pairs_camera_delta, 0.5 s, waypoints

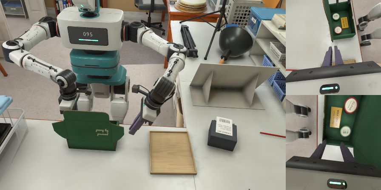R -329 135 1086, -8 78 62, -6 62 -78, 59. L -44 148 965, -46 68 57, 3 -62 78, 10. Base. Camera 871, 4 -78 -62

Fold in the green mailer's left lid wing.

R: position x=-2 y=+12 z=+11 rotation rx=+0.3 ry=+0.0 rz=-0.2 grip=+1 | L: position x=-29 y=+19 z=-26 rotation rx=-0.4 ry=+1.3 rz=+0.3 grip=+1
